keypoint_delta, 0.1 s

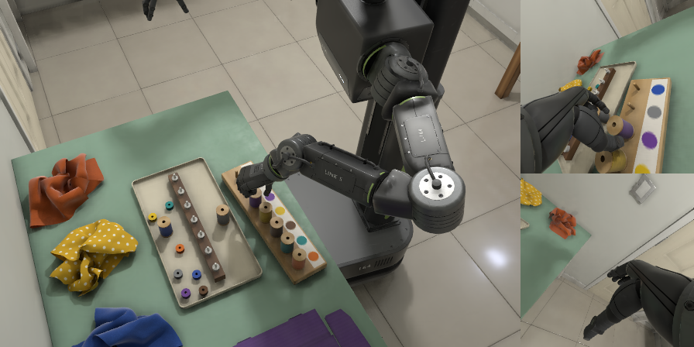R -247 817 1169, 0 100 0, -96 0 -29, 81, tips 13 -10 103, 18 89 104, 3 90 105, -11 90 102, -24 88 86. L -14 983 703, 0 100 0, 99 0 -14, 30, tips 13 -10 104, 13 -67 106, 5 -37 57, -8 -34 50, -18 -33 45. Base. Camera 1065, 0 79 61, 100 0 0

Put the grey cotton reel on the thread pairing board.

R500500500500500500500500500 L474478489506499505496499493t500500500i500499500m500500505r500500502l501500503 B500500500
